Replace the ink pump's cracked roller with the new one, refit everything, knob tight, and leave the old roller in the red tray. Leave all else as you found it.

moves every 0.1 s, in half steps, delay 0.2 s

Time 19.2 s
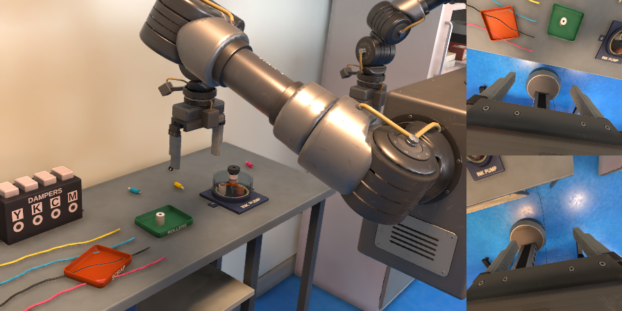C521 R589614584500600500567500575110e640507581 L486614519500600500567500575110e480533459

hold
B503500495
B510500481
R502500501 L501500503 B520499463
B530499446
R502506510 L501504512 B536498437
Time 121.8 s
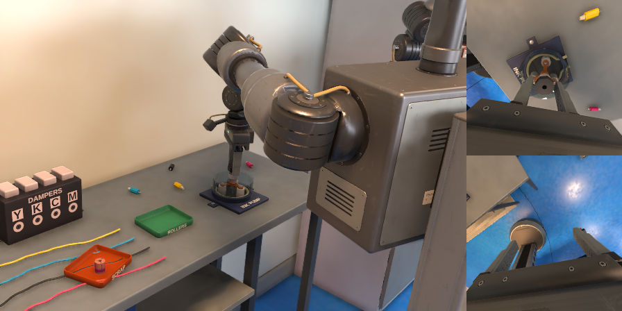C521 R616614602500600500586500551110e664507584 L508652597500600500458500591043e501562538

L500500498500378500500
L500500500500380502500e505510503
L500500500500378500500e504504501
Re500500502 L500498500500380500500e504496501
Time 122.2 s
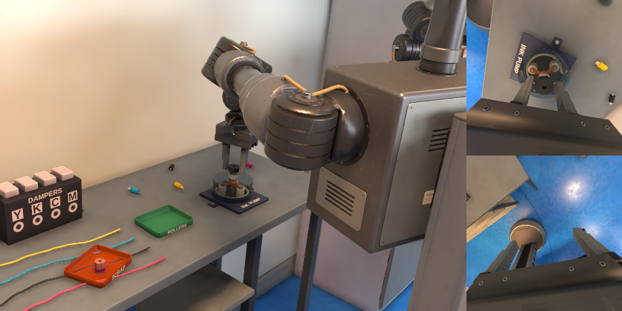C521 R616614602500600500586500551110e664507584 L508653597500600500402500519043e501566538

L500500498500380500500
L500504498500382500500e500502498
Re500498498 L500496500500380500500e500496500
L500500500500378500500e502498500
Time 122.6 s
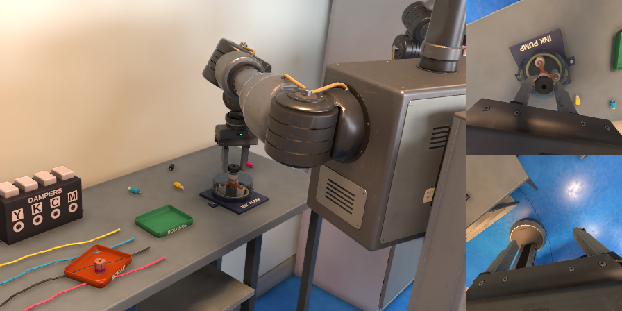C521 R616614602500600500586500551110e664507584 L509653597500600500414500450043e501566539

L500502498500378500500e500502498
Re500498498 L500496502500380500500e500494500
L500500500500380500500e502500500
L500502498500380500500e500504498
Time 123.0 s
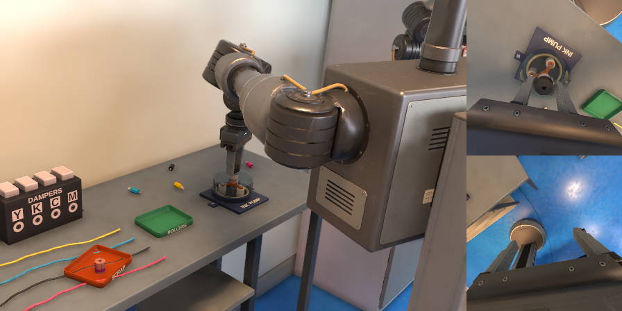C521 R616614602500600500586500551110e664507584 L508652597500600500480500402043e501565539

Re500498498 L500496500500380500500e500498500
L500502498500380500500e500500498
L500502498500380500500e500502498
L498496500500378500500e498496502
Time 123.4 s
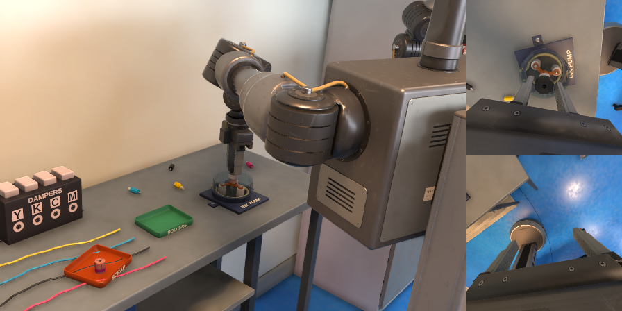C521 R616614602500600500586500551110e664507584 L509653597500600500558500419043e501566539

L498500500500380500500e502498498
L500502500500380500500e502500500
L500498500500380500500
L500498500500398500500
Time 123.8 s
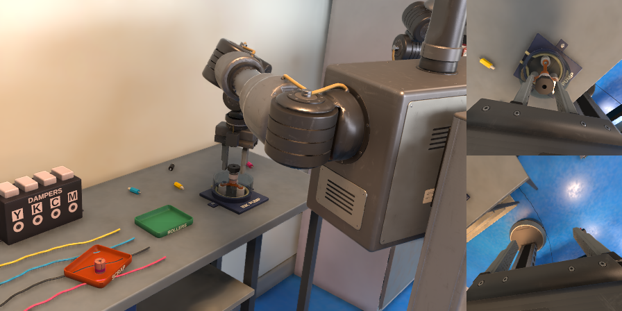C521 R616614602500600500586500551110e664507584 L508653597500600500599500489043e501566539

L500500500500420500500
L500500500500454500500
hold
hold
